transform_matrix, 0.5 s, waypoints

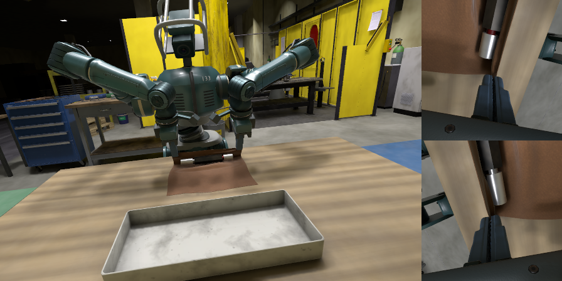R 334 -103 912, -31 3 -95, 95 -9 -31, 2. L 358 117 912, -32 3 -95, -94 10 33, 2. Base. Camera 1004 -79 1172, -93 14 -33, 18 98 -9
right matrix: 0.093 0.945 -0.313 0.334 0.996 -0.086 0.034 -0.103 0.005 -0.315 -0.949 0.912; gripper: 0.002
left matrix: -0.102 -0.940 -0.325 0.358 -0.995 0.097 0.031 0.117 0.002 0.326 -0.945 0.912; gripper: 0.002
base: 0.000 0.000 0.000

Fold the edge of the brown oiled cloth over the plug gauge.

right matrix: 0.089 0.867 -0.491 0.355 0.996 -0.078 0.043 -0.105 -0.001 -0.493 -0.870 0.897; gripper: 0.000
left matrix: -0.100 -0.864 -0.493 0.379 -0.995 0.089 0.046 0.116 0.004 0.495 -0.869 0.895; gripper: 0.000
